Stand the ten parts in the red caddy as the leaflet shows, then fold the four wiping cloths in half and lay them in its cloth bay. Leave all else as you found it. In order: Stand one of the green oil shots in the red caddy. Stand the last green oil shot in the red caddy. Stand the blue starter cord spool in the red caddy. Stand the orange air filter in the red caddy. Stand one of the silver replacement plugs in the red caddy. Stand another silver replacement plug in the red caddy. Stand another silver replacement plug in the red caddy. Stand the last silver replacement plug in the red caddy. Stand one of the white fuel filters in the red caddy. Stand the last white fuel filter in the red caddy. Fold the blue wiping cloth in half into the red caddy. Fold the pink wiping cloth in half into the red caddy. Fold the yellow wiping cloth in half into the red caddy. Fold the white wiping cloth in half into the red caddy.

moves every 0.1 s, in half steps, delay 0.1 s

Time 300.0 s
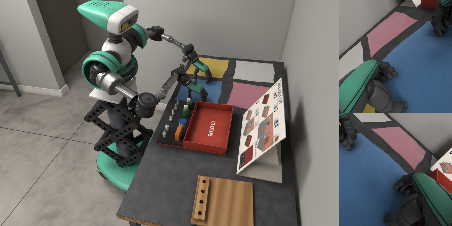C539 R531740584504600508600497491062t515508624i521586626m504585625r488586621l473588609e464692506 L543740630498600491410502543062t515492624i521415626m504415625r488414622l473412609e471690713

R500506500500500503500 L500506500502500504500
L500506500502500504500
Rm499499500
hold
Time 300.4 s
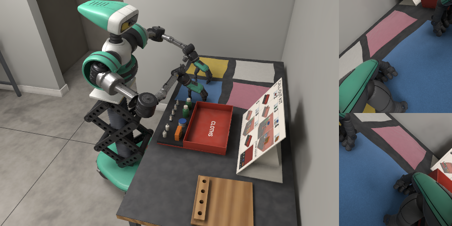C539 R531740584503600509600498491062t515508624i521586626m504585625r488586621l473588609e464692506 L544740630497600492410501543062t515492624i521415626m504415625r488414622l473412609e472691712

R499508502
L500508500
Rt502500500
hold
Lt500499500m499499502
Rm500500501
Rt501501500r500496500l500497500 Lm500500501r500504500l500504500
Rt501514499i500494500m500496500r500494500l500495500 L499508502t500487500i500506500m500503500r500506500l500507500
Rt502526497i500487499m500493499 Lt501475497i500513499m500506499
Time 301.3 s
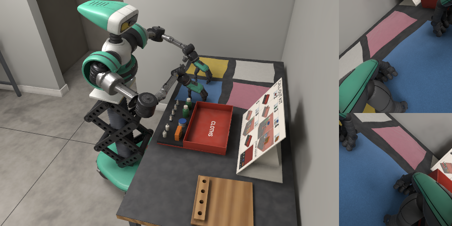C539 R531740584503600509600498491062t514508624i521586626m504585625r488584621l473586609e464692506 L544740630498600492410501543061t515491624i521415626m504415625r488416622l473415610e472691712

Rt503535493i500483498m501489498r500497500l500497500 Lt502470495i500515498m500509499r500504500
R498508499500500503500t503532491i500482497m501485498r500494500l500494500 Lt502470492i500516497m500514498r500506500l499505500
R497506500t501514496i500489498m500485499r500491500l500491500 Lt501488496i500510498m500514499r500509500l500508500
Rt500502500i500496499m500489499r500493500l500493500 Lt500499500i500504500r500507500
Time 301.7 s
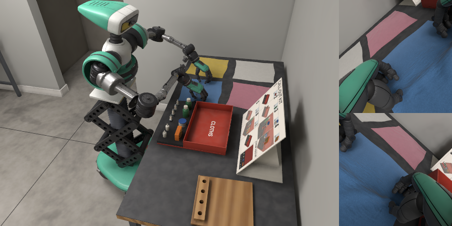C539 R532740584503600509600498491013t518544617i521566623m505578624r488578622l473579609e464692506 L544740629497600492410501543017t517459619i521433623m504421624r488423622l472421609e472691712

Rt498486505i500505501m500496500r500499500l500499500 L496506502500500503500t499512504i500495501m500504500r500501500l500501500
Rt498476506i500512502m500503501r500504500l500505500 L496506502t498522505i500489502m500499501r500496500l500495500
Rt498474505i500513502m500505501r500505500l500506500 Lt498522504i500488502m500498501r500494500l500494500
R497506500m499505502 Lm500498501
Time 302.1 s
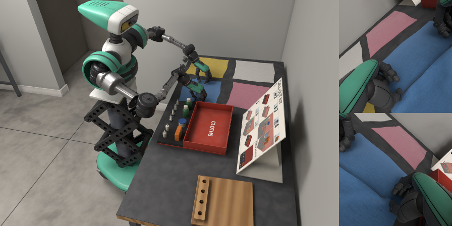C539 R531740584503600509600498491029t516529622i521572624m504574624r488575622l473578609e464692506 L544740630497600492410501543032t516473623i521428625m504424624r488425622l473423610e472691712

Rt499489501m499505502r500502500 Lt500508501
Rt499490501m499505502 Lt500507501m500498502
Rt500491501m500506502 Lt500508501
Rt500499501m500502501r500496500l500496500 Lt500501501i500501500m500498501r500504500l500504500
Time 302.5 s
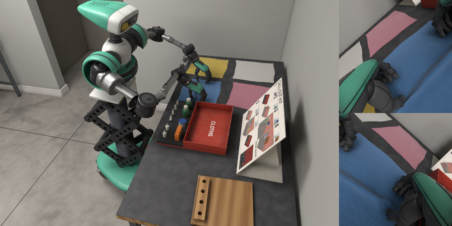C539 R531740584502600509600498491042t515519624i521578625m504575624r487578622l473580609e464692506 L544740630497600492410501543042t515480624i521423626m504424625r488422622l473420609e472691712

Rt500507500i500497500m500500501r500494500l500494500 Lt500495500i500504500m500499501r500506500l500506500
Rt501515498i500493499m500498500 Lt501490499i500506499m500501500
Rt501521496i500490499m500496500 L499510502t501489498i500506499m500502500r500504500
R500508500t502528491i500486497m500491498r500498500l500497500 Lt501484496i500509498m500506499r500503500l500502500
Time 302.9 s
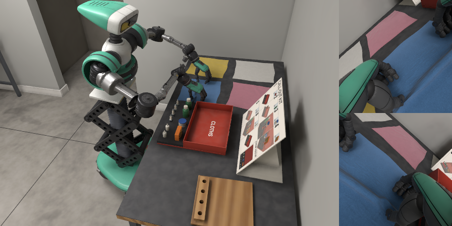C539 R531740584502600509600498491032t515527623i521573625m504575624r488573622l473575609e464692506 L544740630497600492410501543034t515474624i521427625m504423625r488427622l473426609e472691712

Rt502518494i500490498m500491499r500496500l500496500 L499508502t501487497i500508499m500506500r500503500l500503500
Ri500492499m500491499r500495500l500495500 Lt502482494i500511498m500509499
Rt500499502i500498501r500494500l500495500 Lt501486495i500509498m500509499r500503500l500503500
R500500500500500500500t499492504i500502501m500495500l500495500 L500500500500500500500t498518504i500494502m500505501r500499500l500499500
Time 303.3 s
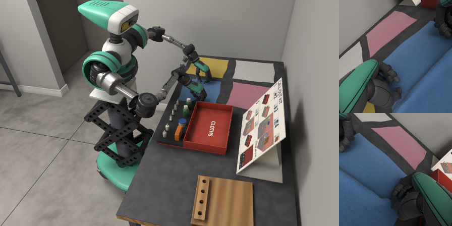C539 R531740584503600509600498491002t517548617i521561623m504569624r488568622l472570609e464693506 L544740629497600492410501543008t517456619i521438623m504426624r488431622l473429609e472691712

Rt499494503i500501500m500494500r500496500l500496500 Lm500504502
Rt499498501m500495500r500497500l500496500
Ri500498500r500497500 Lt500508502m500502501
hold
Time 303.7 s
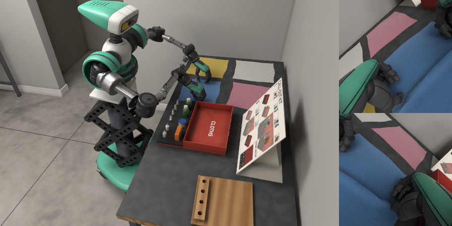C539 R531740584503600509600498491005t516543620i521562623m504564624r488563622l472565609e464693506 L544740629498600492410502543030t515475624i521431625m504430626r488430622l473428609e472691712

Rt500500501l500499500 Lm499502500
Rt500497502i500501501r500499500l500499500
Rt500495502i500502501m500499500r500499500 L499502502t500501500i500499500
R499490502t499493502i500504501m500501501r500501500l500501500 L499494502t500502500i500498500m500500499r500498500l500498500
R499478502t499487503i500506501m500505501r500506500l500506500 L499482502
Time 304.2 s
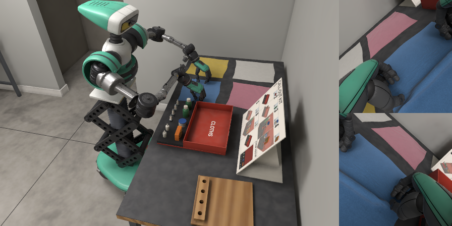C539 R531739584503600509600498491008t516540622i521562624m504563624r488561622l472563609e464692506 L544739629498600492410501543032t515477625i521430625m503430626r488429622l473427609e472691712

R500468500t499483503i500509501m500508501r500510500l500510500 L499470502
R500464500t500492502i500502501m500502501r500504500l500504500 L499464502m500498500
R498470499t500492500i500505500m500504500r500506500l500506500 L496472502500498500500t500506500i500494500m500493500r500494500l500494500
R498482499499498502500t500490500i500508500m500508500r500509500l500509500 L494482505499496502500t500511500i500488500m500487500r500489500l500490500
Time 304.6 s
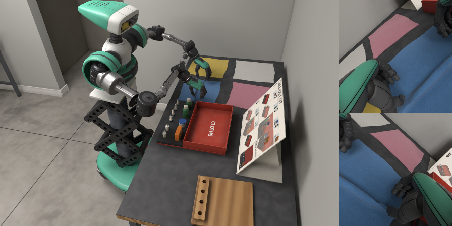C539 R531733584503600509600498491027t515526624i521569625m504569625r488569622l472571609e465690506 L544733630498600492410501543036t515479625i521428626m504428625r488426622l473424610e472689713

Rt500485500i500514500m500514500r500513500l501512500 L494494505t500516500i500484500m500484500r500485500l500487500
Rt500482500i500517500m500517500r500515500l501514500 Lt500518500i500483500m500482500r500483500l500488498
Rt500482500i500518500m500518500r500518500l501513499 Lt500517500i500484500m500484500r500484500l500489497
Rt500483500i500516500m500517500r500517500l500513497 Ll500490496
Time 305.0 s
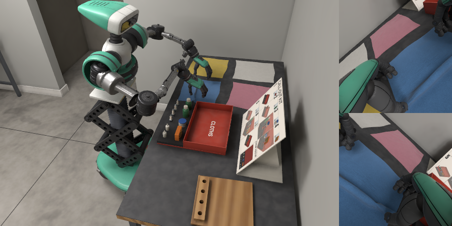C539 R531732584502600508600499492072t515504625i521591626m504591625r487591622l473590609e465690506 L543732631497600491409501541083t515502625i521404626m504405625r488404622l473408608e471688714

R500502500m500511500l500510496 L500502500l500492497
Ll500495498
R499504502 L500504500
Rr500501500l499503499
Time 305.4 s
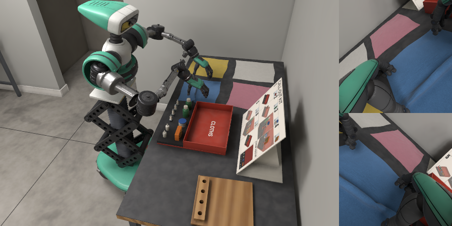C539 R531733584502600508600499492088t515495625i521598626m504598625r487598622l473596607e465690506 L543733631497600491409501541088t515505625i521402626m504402625r488402622l473401605e471688714

R498502499 L500502500
R498502499 L500502500
hold
R500502500 L500502500
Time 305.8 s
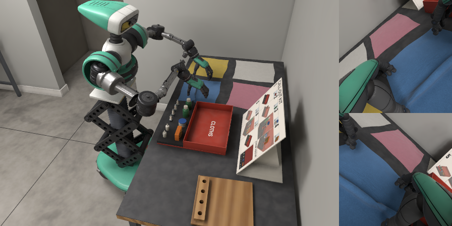C539 R531733584502600508600499492088t515495625i521598626m504598625r487599622l472599605e465690506 L543733631497600491409501541088t515505625i521402626m504402625r488402622l473401605e471688714

R500502500 L500502500
R500504500
L498502499
R500502500
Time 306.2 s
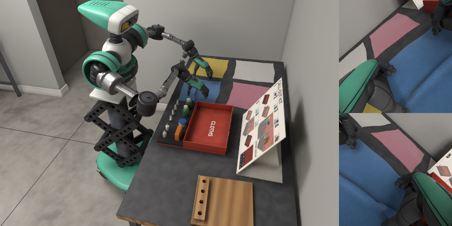C539 R531734584502600508600499492088t515495625i521598626m504598625r487599622l472599605e465690506 L543734630497600491409501541088t515505625i521402626m504402625r488402622l473401605e471688713

R500502500 L500504500
R500504500 L500504500
R500506500 L499506502
R500508500 L499506502
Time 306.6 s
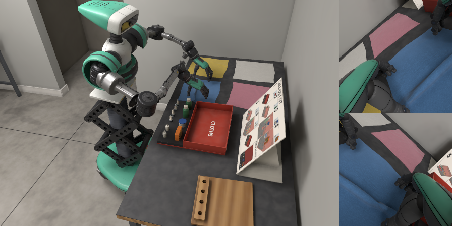C539 R531735584502600508600499492088t515495625i521598626m504598625r487599622l472599605e465691506 L543735630497600491409501541088t515505625i521402626m504402625r488401622l473401605e471689714

R498508499 L500508500
R498508499 L500510500
R500510500 L500510500
R500510500 L500510500
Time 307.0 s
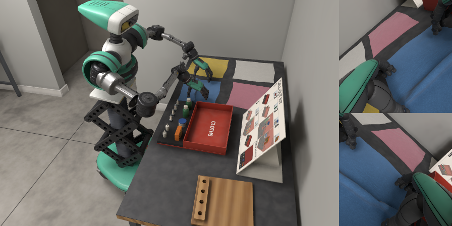C539 R531737584502600508600499492088t515495625i521598626m504598625r487599622l472599605e464692506 L543737631497600491409501541088t515505625i521402626m504402625r488401622l473401605e471689713

hold
hold
R500500500
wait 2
R499502502 L498502499
R499504502 L498506499
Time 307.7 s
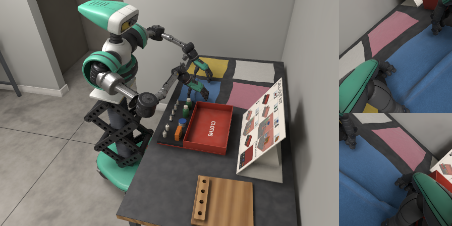C539 R531738584502600508600499492088t515495625i521598626m504598625r487599622l472599605e464692506 L543738631497600491409501541088t515505625i521402626m504402625r488401622l473401605e471689713

R500506500 L498508499
R500508500 L500508500
R500508500 L500508500
R500506500 L498508499
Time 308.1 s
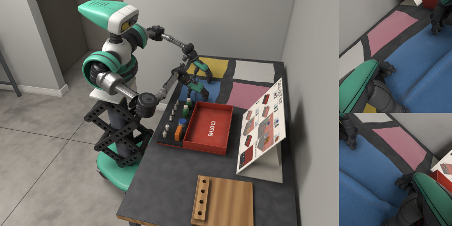C539 R531739584502600508600499492088t515495625i521598626m504598625r487599622l472599605e464693507 L543739630497600491409501541088t515505625i521402626m504402625r488401622l473401605e471690713

R500506500 L498506499
R499508502 L498508499
R499510502
L498510499m501499501
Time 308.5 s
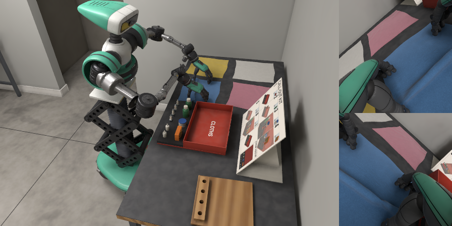C539 R531740584503600508600498492088t515496625i521598626m504599625r487599622l472599605e464693507 L543740630498600491409502541088t515505625i521402626m503402625r488401622l473401605e471690713

hold
R500508500
hold
Rt501499500
Lt501499500m502498501
Lt501499500
Rt501500500i500499500m500498501r500499500l500499500 Li500501500m501501501r500501500l500502501
Rt501505501i500497501r500494500l500495502 L498510499t500497500m500501500r500505500l500504502
R500508500502500501500t501514501i500493501m500495500 L498508499499500502500t500488502i500505501m500503500
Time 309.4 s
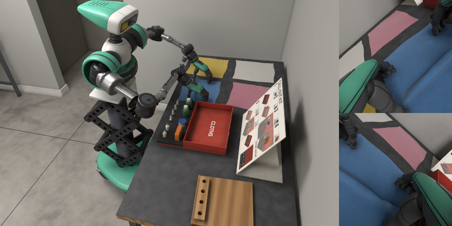C539 R531740584503600508600498492087t515496625i521597626m504598625r487598622l472598606e464693507 L543740630499600491409502541088t515505624i521402626m504402625r488402622l473402606e471690713

Rt501523501i500489501m500493500 Lt501479502i500509501m500506500r500504500l500503501
Rt501523501 L500508500t501475501i500511501m500508500r500502500
Rt501522500i500493500m501492500r500498500l501499501 Lr500502500
Rt501520499i500495499m500493500r500496500l501497501 Lt502480500i500505500m500506500r500503500l500501501
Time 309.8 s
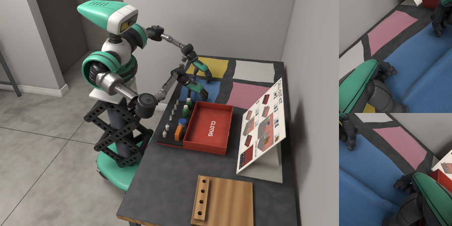C539 R530740585502600509600498492071t514504625i521587627m504594625r487593622l472594607e464693507 L542740630498600491409502541072t514497625i521412627m504407625r488407622l473407607e470690713

R507508497t502519499i500495500m500494500r500496500 Lt502481499i500505500m500505500r500504500l500503502
Rt502519498i500495499m500493500r500494500l500495501 Lt502482499m500506500r500505500l500504502
Rt502518497i500493499m500490500r500492500l500492501 Lt501482498i500504499m500506500r500504500l500505501
Rt501513498i500494499m500490500r500490500l500490501 Lt501482498i500505499m500507500r500505500l500505500
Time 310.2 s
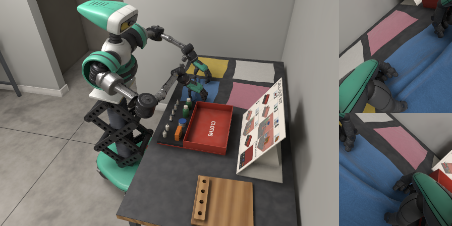C539 R531740585502600509600499492052t515517625i521580626m504588625r488587622l473589609e464693507 L542740630497600491409501541060t515489625i521418627m504411625r488412622l473410609e471690713

Ri500494499m500488500r500488500l500489500 L503508500t501481496i500507498m500509499r500507500l500506500
Rt499499500m500489500r500490500l500490500 Lt501485497i500508498m500512499r500511500l500509500
R498508499t499497501i500498500r500493500 Lt500494499i500505499m500512500r500511500l500510500
R496510499499500502500t499496501r500496500l500496500 Lt500503501r500509500l500509500
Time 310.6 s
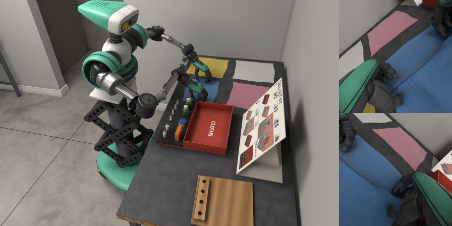C539 R532740584504600509600497492037t516526623i521573625m505583625r488574622l473575609e464693507 L543740630498600491409502541035t516471622i521426624m504417625r488421622l473420609e471690713

Rt500496501r500497500 L496508502t499505501m500509500r500506500l500506500
Rl500498500 Lr500504500l500504500
Rt500495500i500502500r500501500l500501500 Lt500504501i500499501m500506500r500501500l499500500
Rt499491501i500505501m499497500r500506500l500506500 Lt500508501i500495501m500503500r500494500l500494500
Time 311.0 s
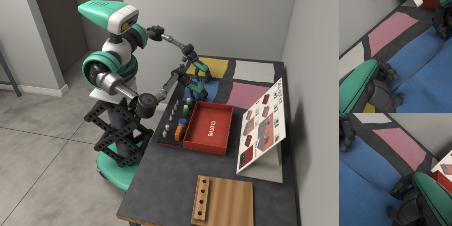C539 R532740584504600509600497492038t516524624i521573625m505581625r488571622l473572609e464693507 L544740630499600490409503541037t515476623i521427625m504420625r488429622l473427609e471690713

Rt499489501i500507500m499500500r500510500l500508500 Lt500511501i500492501m500499500r500490500l500492500
Rt499489501i500506500r500509500l500508500 Lt500512501i500493500r500490500l501493500
Rt500488501l500506500 Lt500512501l500494500
R496508499t500487500 Lt500513501
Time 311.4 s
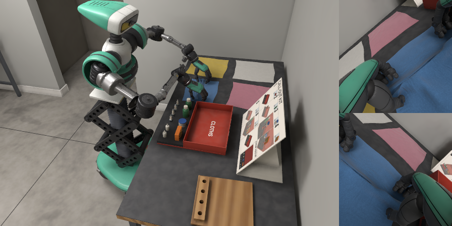C539 R532740584504600509600497492045t515521624i521580625m504582625r488580622l472581609e464693507 L543740630499600491409503541046t515480624i521419626m504418625r488419622l473419609e471690713

Rt500486500 Lt499514500
Rt499487500 Lt499514500
Rt499490500 Lt499514500
Rt499497500i500498500m500498500r500498500l500499500 Lt500506500i500502500m500502500r500502500l500501500
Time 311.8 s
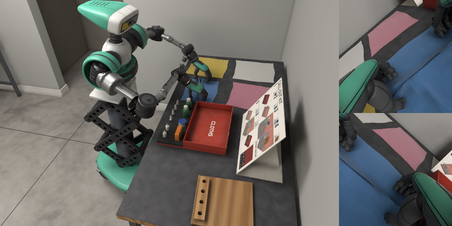C539 R532740585504600509600497492056t515511624i521581625m504583625r487581622l472584609e464693507 L543740630498600491409502541053t515487624i521419625m504418625r488418622l473416609e471690713

Rt500503500m500499500r500495500l500495500 Lt500496500i500503500m500501500r500506500l500506500
R497510498t500513500i500494500m500497500 L497510500t501486499i500507500m500503500
Rt501521497i500491499m500494499 Lt501478497i500510499m500506499
Rt501524496i500490498m500492499l500498500 Lt502477496i500509499m500507499
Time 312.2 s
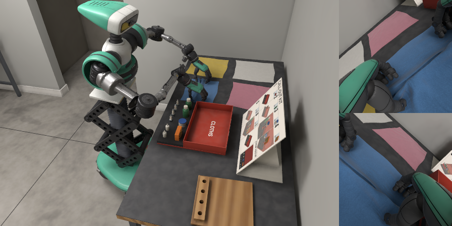C539 R531740585503600509600497492053t515513624i521577625m504584625r488577622l472579609e464694507 L543740630498600491409502541048t515484624i521424625m504418625r488423622l473422609e471690713

Rt501522496i500491499m500491499r500497500l500497500 Lt501483497i500508499m500510499r500504500l500503500
R500508500i500494499m500490499r500494500l500494500 Lt500495499r500506500l500506500
Rt500500501i500498500m499492500r500493500l500494500 L496510502t499503501i500501500m500509500r500506500l500506500
R496508499t499496502m499492501r500494500l500494500 Lt499505502r500505500l500505500
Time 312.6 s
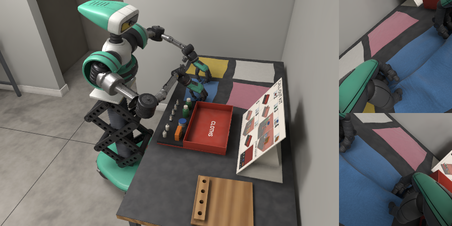C539 R532740584504600508600497492021t516536621i521566624m505579624r488572622l472574609e464694507 L544740630499600490409503541022t516464621i521433624m504421624r488428622l472426609e471690713

Rt499494502i500502501r500498500l500498500 Lt499506502i500498500m500507500r500502500l500502500
Rt499488503i500505502r500503500l500502500 Lt499509503i500497501m500500501r500498500l500498500
Rm500492500 Lt500509502i500497501m500508500l500497500
Rt500495501i500500501m500498500r500500499l501500500 Lt500505501i500499500m500501500r500500499l500499500
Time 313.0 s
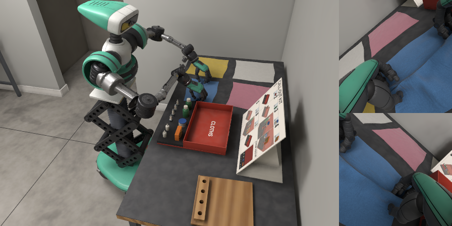C539 R532740585504600508600496492031t515527624i521570625m504578626r488571622l472572609e464694507 L544740630500600490409504541030t515470623i521430625m504421625r488430622l472428609e471690713

Rt500505499i500496499m500497499r500497500l500497500 Lt500498500i500502500m500502500r500501500l500501500
Rt501514497i500492498m500495499 Lt501489498i500506499m500504500
Rt502520494i500490497m500493498 Lt502482495i500510498m500506499
L496510502t502483495m500508499l500501500
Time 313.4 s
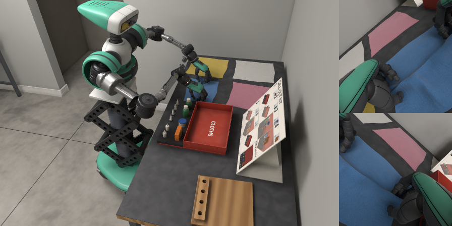C539 R532740584504600508600496492023t516534623i521565624m505579625r488569622l472570609e464694507 L543740630499600490409503541025t516466623i521433625m504420625r488430622l472428609e470690713

Rt501510497i500494499m500491499r500498500l500499500 Lt501489496i500506498m500509499r500502500l500502500
Rt500503499 Li500504499
Rt500502500m499492500r500498500l501498500 Lr500502500l500502500
Rt500503499i500496499m499492499r500498500l501498500 Lt500497499m500508499
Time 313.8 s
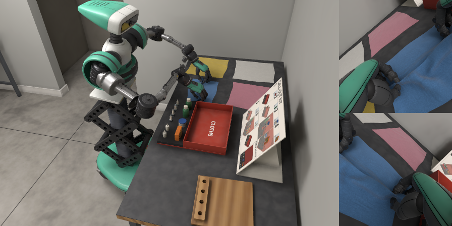C539 R532740584504600508600497492008t517545619i521560624m505576625r488567622l472569609e464694507 L543740630499600490409503541009t517454619i521439623m505422625r488432622l472430609e470690713

R496510499t500504499i500495499m499492499r500498500l500498500 L496510502i499504499r500501500l500502500
Rt500505499m500492499r500498500l500498500 Lt500496499m500508499r500501500
Li500505499
Rt500505498i499494498m500492499r500498500l500498500 Li500505499r500501500
Rt500506498i499493498l500498500 Lt500496498m500508499r500501500l500501500
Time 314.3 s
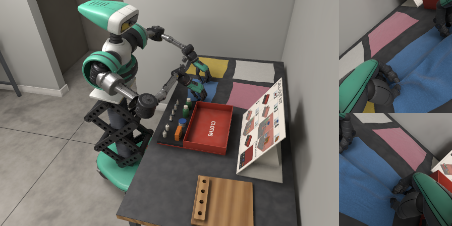C539 R532740584504600509600497492005t517546620i521560624m504571624r488564622l472566609e464694507 L544740630499600490409503541008t517454620i521439624m505423624r488434622l472432609e471690713

Rr500498500 L495512504t500495498
Lm499509499r500501500
Rm500494499l500499500 L495510504i500506498
Rt500506497i500492497r500499500 L495510504502500504500
Rl500499500
Lr500501500l500501500
hold
Ri499492498 L495512504
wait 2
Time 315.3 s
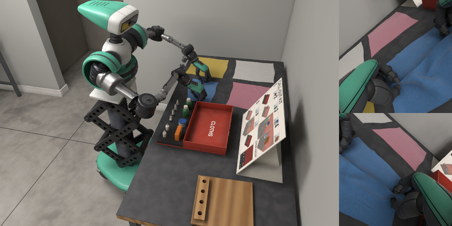C539 R532740584504600509600497492004t517546620i520560624m505570624r488562622l472564609e464694507 L544740630500600490409504542008t517454620i521439624m504424624r488435622l472433609e470690713

hold
R494506501t501510496i500490497m500493499 L495506504t501492496i499508498m500509499
R494500501t501512495i500489496 L495500504t501489495i499509497m500510499
R497486500t501513494i500488496m500493499 L498488503i499510497
R498472499t501513494i499487496m500494499r500499500l500499500 L502472501t501488494i500511496m500505499r500501500l500501500
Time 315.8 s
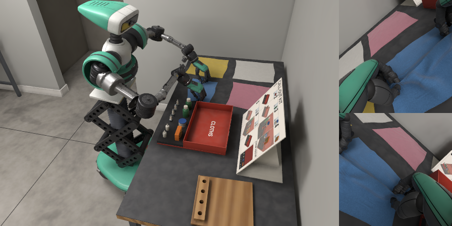C539 R531739585503600508600498492002t517546620i521561625m505566624r488562622l472564609e464693507 L543739630498600491409502541003t516453620i520439624m504433623r488435622l472433609e471690713

R501458498t501514494r500498500l500498500 L503456500t502487494i500512496m500503499r500502500l500502500
R502450497i499486495m500496499 L504448498
R506444495t502515493i500485495m500496499r500498500l500498500 L508444496m500502500r500502500l500502500
R510444492r500498500 L510444492t501487494i499513496
